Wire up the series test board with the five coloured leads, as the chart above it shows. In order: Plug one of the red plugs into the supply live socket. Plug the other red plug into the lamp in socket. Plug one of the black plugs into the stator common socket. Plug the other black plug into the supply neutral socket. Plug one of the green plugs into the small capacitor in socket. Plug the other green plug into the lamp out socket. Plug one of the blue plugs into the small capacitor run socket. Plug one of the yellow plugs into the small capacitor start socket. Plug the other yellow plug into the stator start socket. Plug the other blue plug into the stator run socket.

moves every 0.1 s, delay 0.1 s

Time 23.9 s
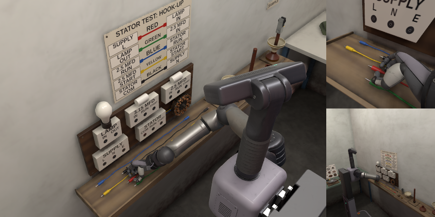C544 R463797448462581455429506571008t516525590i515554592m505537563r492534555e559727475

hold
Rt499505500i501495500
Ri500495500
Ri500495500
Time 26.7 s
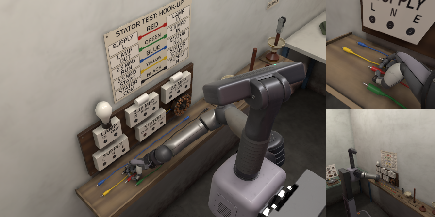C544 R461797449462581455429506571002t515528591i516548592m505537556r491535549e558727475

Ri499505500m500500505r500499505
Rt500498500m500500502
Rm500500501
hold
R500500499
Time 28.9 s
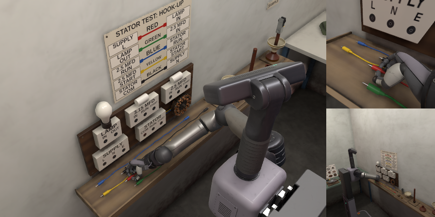C544 R461798450461581456429505571001t515528590i516547591m505536561r491534554e558728474

Rm500500497r500500498
R501503498m500500497r500500498
R501502498t502515492i503486491r500500498
R501499498t502516492i503485491m500500497r500500498
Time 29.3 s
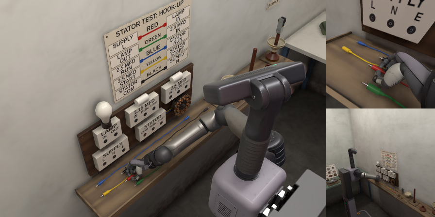C544 R461798449462581456429505571001t515528590i515547591m505536558r491534552e558728474

R501493498t502516491r500500498
R500483498i503485490m500500498r500501498
R499475498495498500500t502515492i503485491m500501498r500501498e500477507
R498471498487495500500t501510495i502490494r500501498
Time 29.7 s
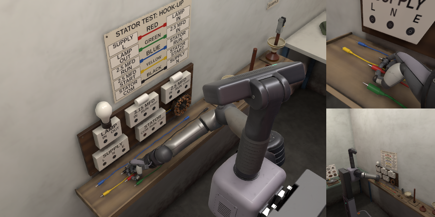C544 R461795449462581455429506571001t515529590i516547592m505536555r491534549e558725475

R497475497478492500500t501508497i502492496r500501498
R496482496472491502500m500501499
R495488497470493506500i501492495r500501499
R494492499470496509500t501508496
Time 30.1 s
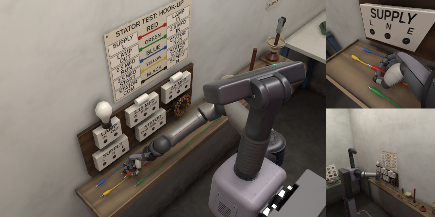C544 R460787447466566433423522560002t515528591i518547592m505538553r491536547e553711476

R495494498470499512500e483499493
R497495495470501514500e496520496
R498497493472505515500e510537499
R499497493473509516500e516544498
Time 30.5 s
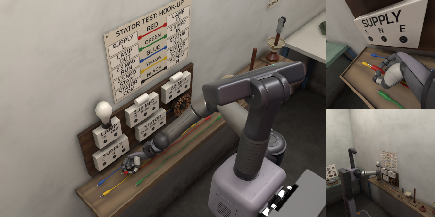C544 R458785446461539416419530551002t515528591i515547592m505538553r491536547e549711475

R499497493475514516500t501509495i502491495
R499497492477518515500
R499497491480523513500
R499496491482526511500t501510495i501490494
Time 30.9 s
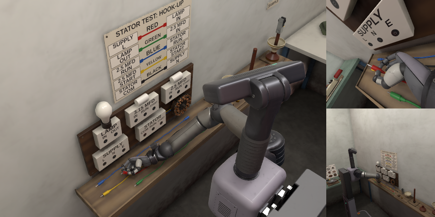C544 R457783444446505416421531553002t515528590i516547592m505538553r491536547e555726474

R499495491485528508500t501512494i501489493
R499495491487529504500i502488493
R498494491488530500500t502510495i502490494
R498494490490531495500t502509496i502491495
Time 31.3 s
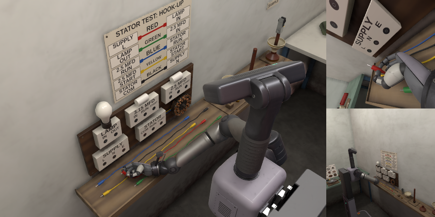C544 R456780442423483438436535569002t514529590i516547592m505538553r491536547e564742469

R497494489491531491500t502508496i502492495
R497494489492530487500t501509496i501491495
R497494489493528484500t501511494i500489493
R497494489493526481500t501510495i500490494
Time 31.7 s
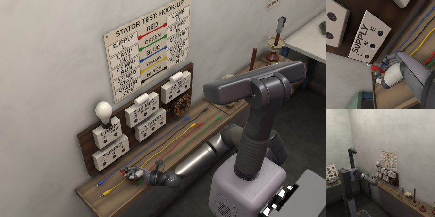C544 R455778440406484471467547582002t515528590i517547592m505538553r491536547e564748464

R496493489493524478500t501508496i500492495
R495492490493522476500t502510495i502490494e468504483
R495491491493519474500t502512494i502489493e465502482
R494491493493517472500t502513493i503488492e464498481
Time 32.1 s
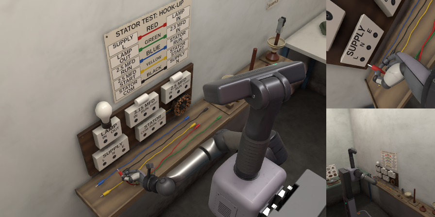C544 R453776438400506500504557582002t515529590i515547592m505538553r491536547e555750459

R493491495492515471500i501487492
R491491497491513470500t502512494i501488493
R489493500491510470500t502510495i502490494
R486493504490508469500t502509496i502491495
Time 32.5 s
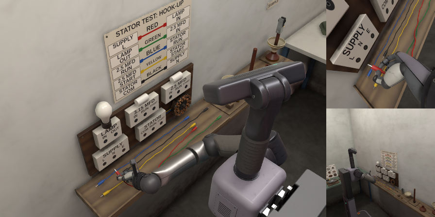C544 R451775437409539516537557573002t515529590i516547592m505538553r491536547e543749452

R484495508490505471500t501508496i501492495
R482497512489504473500i501492495
R483499513491502479500
R486499512493501485500
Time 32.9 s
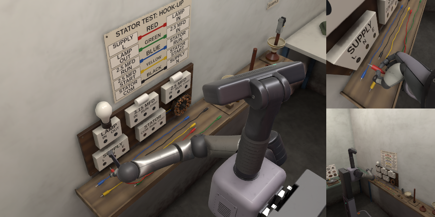C544 R447774439430569516561547563002t515528590i515547592m505538553r491536547e530742446

R492499508496500491500
hold
R499499501
hold
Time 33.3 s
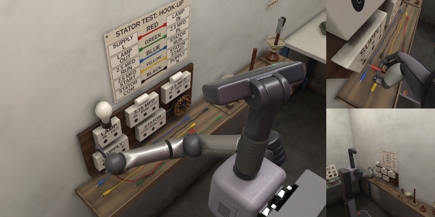C544 R444774442441580512568542560002t515528590i516547592m505538553r491536547e524736443

hold
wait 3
R500500502499500499500t502509496i501491495
R499500504498499498500
R497499506i501491494
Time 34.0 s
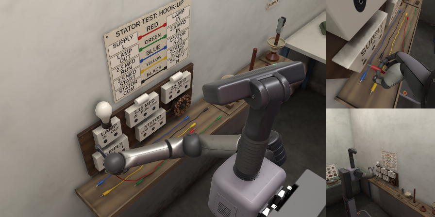C544 R443774443441580511568542560002t515528591i517547592m505538553r491536547e524736443

R497499506499498499500
R497499504
R498499503
R499499502500500500500
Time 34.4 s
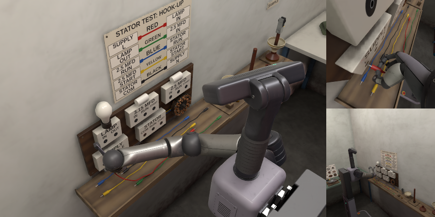C544 R442774444442581509568542560002t515528591i519547592m505538553r491536547e523735443

Rt502512494i499489493
Rt503514493i500487492
Rt504515491i501486490
R499500500t504517490i502484489
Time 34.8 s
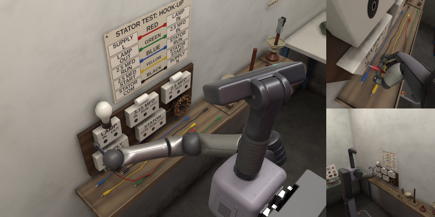C544 R442774445442581509568542560002t515529591i516547592m505538553r491536547e523735443

Rt503513493i503488493
Ri503488492
Rt502512494i502489493
Rt502509495i502491495
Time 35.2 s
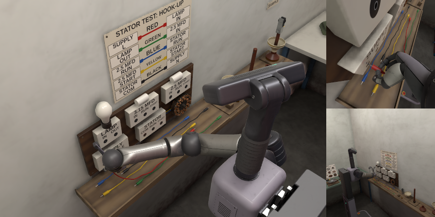C544 R442774445442581509568542560002t515529591i515547592m505538553r491536547e523735443

hold
R501500500i500491494
hold
hold
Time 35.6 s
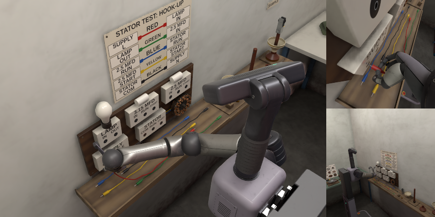C544 R442774445442581509568542560002t516528591i515547592m505538553r491536547e523735443

Rt502512494i502490494
Rt502515492i503487492
R500499501t502517491i503485490
R499499502500501500500t502513494i502489493
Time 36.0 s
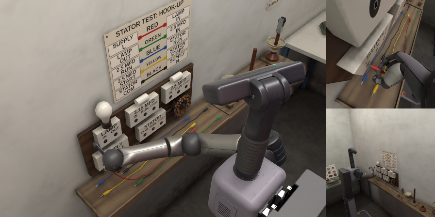C544 R442775445442581509568542560002t515528590i516547592m505538553r491536547e523735443

R497500503502502502500
R497500503505504505500t503515492i503487491
R497501503510507509500t503517490i503485489e501508495
R498501502513510512500t504519489i504483488
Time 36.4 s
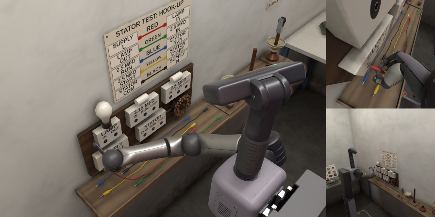C544 R441775446440579513568542560002t514529591i515547592m505538553r491536547e523735443

R498501502515511513500t504520487i504482486
R498500502513509511500t504521486i504481485
R497500502509506507500t503522486i504480484
Ri505480484
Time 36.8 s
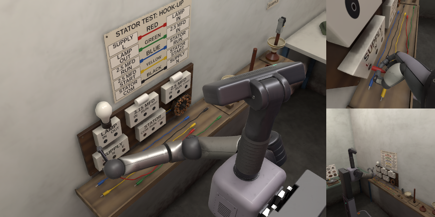C544 R440775446432567531569542559002t514529590i516547592m505538553r491536547e523738441

hold
hold
hold
R500499501
R501499500
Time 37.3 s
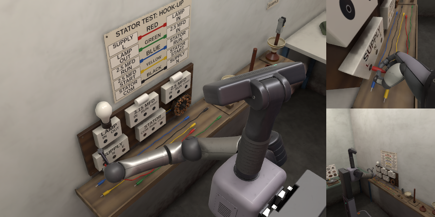C544 R440775447432565534569542559002t513529591i515547592m505538553r491536547e523738440

R502499499
R502498500
Rt504521487i505481485
R502498500t503516491i503484490m500500499
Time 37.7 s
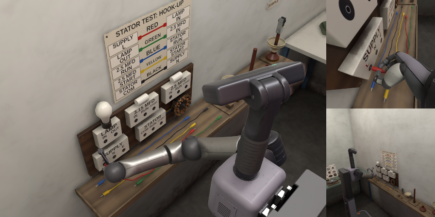C544 R440774447432565534569542559002t513529591i515547593m505538553r491536547e523738441

Ri503485490
Rt504518489i504483488
Rt504520488i504481486m500500501
Rt504522486i504480484
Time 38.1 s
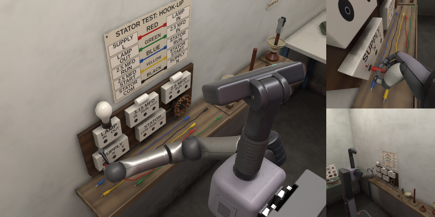C544 R441774447432565534569542559002t513529591i515547593m505538552r491536547e524738441

Rt504523485i505479483
R500499500
R499499501
R498499502
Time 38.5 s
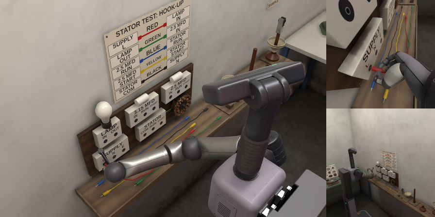C544 R440774447432565534569542559001t513529591i515547593m505538553r491536547e523738441

hold
R498499502
hold
hold
R497498502t505525481i506476479
